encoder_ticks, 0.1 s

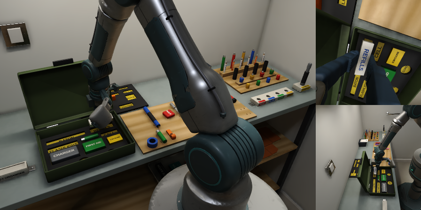R joints -15 38 111 -6 24 -72, 556 131 918, 13 -1 -99, -99 -4 -13, 25. Torso joints 244. Base. Camera -265 309 1572, 73 -37 -57, -44 -90 2
1877,2478,3313,1983,2317,1229,25,244,0,0,2048

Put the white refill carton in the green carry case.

1880,2494,3308,1980,2307,1233,23,244,0,0,2048
